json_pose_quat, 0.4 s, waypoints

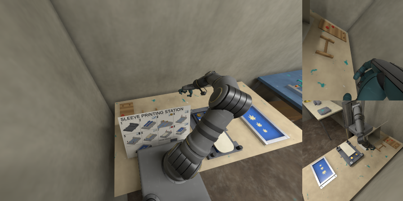R 456 -213 185, 0 0 -100, 62 79 0, 21, tips 13 16 90, 14 63 91, 5 37 63. Base. Camera 15 141 737, 62 -14 -77, -22 -98 0
{"arm": {"position": [0.456, -0.213, 0.185], "rotation": [0.000, 0.328, 0.945, -0.002], "gripper": 0.021, "thumb": [0.013, 0.016, 0.090], "index": [0.014, 0.063, 0.091], "middle": [0.005, 0.037, 0.063]}, "base": [0.000, 0.000, 0.000]}

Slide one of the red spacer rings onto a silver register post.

{"arm": {"position": [0.501, -0.056, 0.168], "rotation": [0.000, 0.174, 0.985, 0.001], "thumb": [0.013, 0.017, 0.090]}}
